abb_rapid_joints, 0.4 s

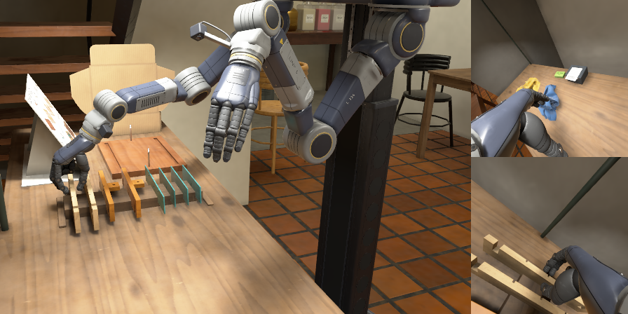R joints 35 51 -62 54 24 -53 33, 666 -300 830, 0 0 -100, 96 -26 0, 20, tips 15 29 124, 23 64 126, 6 65 125, -10 40 66, -22 39 60. L joints -13 46 6 98 -28 -111 35, 553 197 1071, 9 -12 -99, -74 -67 2, 96, tips 15 12 123, 21 -106 124, 4 -106 125, -13 -107 122, -28 -104 102. Torso joints 622. Base. Camera 1014 843 1328, -58 -74 -34, -80 61 3
T_ROB_R: MoveAbsJ [34.7,51.1,-61.9,53.6,24.2,-52.9,33.2], vmax, fine, tool0;
T_ROB_R: g_MoveTo 19.8;
T_ROB_R: Set_thumb [14.7,29.5,123.9];
T_ROB_R: Set_index [23.5,63.9,125.7];
T_ROB_R: Set_middle [6.3,64.7,125.3];
T_ROB_R: Set_ring [-9.9,40.2,66.0];
T_ROB_R: Set_little [-21.5,38.9,59.6];
T_ROB_L: MoveAbsJ [-12.6,46.3,5.7,98.5,-27.9,-110.9,35.1], vmax, fine, tool0;
T_ROB_L: g_MoveTo 96.0;
T_ROB_L: Set_thumb [15.1,12.0,123.1];
T_ROB_L: Set_index [21.1,-105.7,124.2];
T_ROB_L: Set_middle [4.0,-106.2,125.3];
T_ROB_L: Set_ring [-12.5,-106.9,121.6];
T_ROB_L: Set_little [-28.1,-104.4,102.2];
Set_torso [622.5];
Set_base [0.0,0.0,0.0];

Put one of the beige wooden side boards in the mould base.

T_ROB_R: MoveAbsJ [34.2,50.8,-61.9,52.6,23.8,-51.9,33.4], vmax, fine, tool0;
T_ROB_R: g_MoveTo 19.5;
T_ROB_R: Set_thumb [14.8,30.2,123.9];
T_ROB_R: Set_middle [5.5,64.2,125.3];
T_ROB_R: Set_ring [-9.9,40.3,65.5];
T_ROB_R: Set_little [-21.1,39.4,59.2];
